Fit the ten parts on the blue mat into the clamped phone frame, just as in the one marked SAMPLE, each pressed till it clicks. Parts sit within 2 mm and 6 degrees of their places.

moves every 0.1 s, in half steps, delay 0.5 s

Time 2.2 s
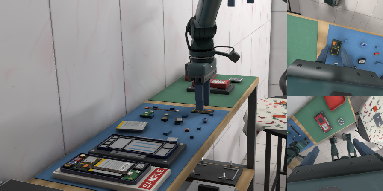C517 R576528588501600499567500574110e642485621 L536592531500600500456500410041e544493471

hold
hold
hold
hold
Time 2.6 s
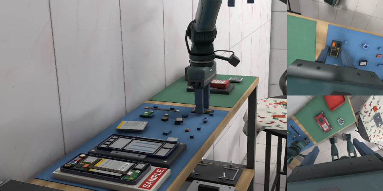C517 R576528588501600499567500574110e642485621 L536594531500600500456500410041e543494471

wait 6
L500500500500500500512
hold
hold
hold
hold
L500496500
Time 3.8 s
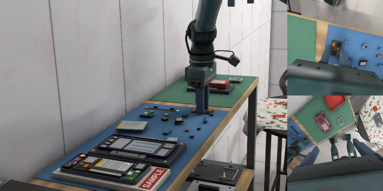C517 R576528588501600499567500574110e642485621 L536594531500600500456500410029e543494471

L500490500
L500484500
L500484500
L500490500
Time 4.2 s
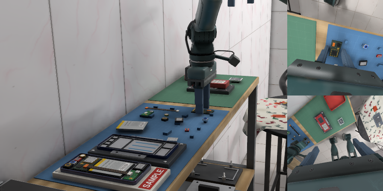C517 R576528588501600499567500574110e642485621 L536594531500600500456500410041e543494471

L500494500
hold
L500500500
hold
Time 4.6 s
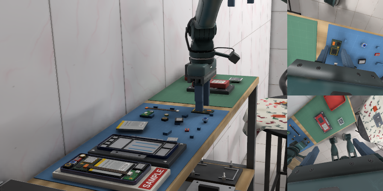C517 R576528588501600499567500574110e642485621 L536591531500600500456500410041e544493469

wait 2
L500504500
L498508500
L498512500
L500518500
